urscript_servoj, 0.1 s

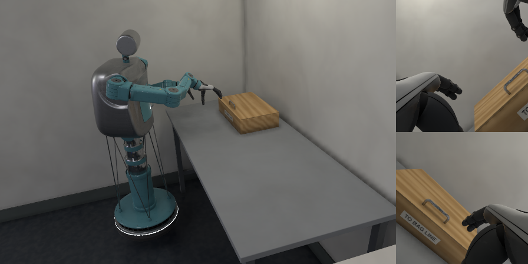R joints 81 -4 -85 83 27 -76 72, 528 143 210, 22 7 -97, 92 30 24, 96, tips 15 -12 123, 22 106 124, 4 106 126. L joints -19 38 -3 144 -30 -58 61, 420 338 199, 64 20 -75, -71 -23 -67, 96, tips 15 13 123, 21 -106 124, 4 -106 125. Torso joints 341. Base. Camera 705 -1825 963, -13 89 -44, 99 10 -8
servoj([1.4061, -0.0661, -1.4876, 1.4546, 0.4631, -1.3215, 1.2653]) # right
rq_move(0) # right
set_thumb([0.015, -0.012, 0.123]) # right
set_index([0.022, 0.106, 0.124]) # right
set_middle([0.004, 0.106, 0.126]) # right
servoj([-0.3344, 0.6601, -0.0548, 2.5083, -0.5189, -1.0170, 1.0577]) # left
rq_move(0) # left
set_thumb([0.015, 0.013, 0.123]) # left
set_index([0.021, -0.106, 0.124]) # left
set_middle([0.004, -0.106, 0.125]) # left
set_torso([0.341])
set_base([0.000, 0.000, 0.0000])

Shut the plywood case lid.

halt
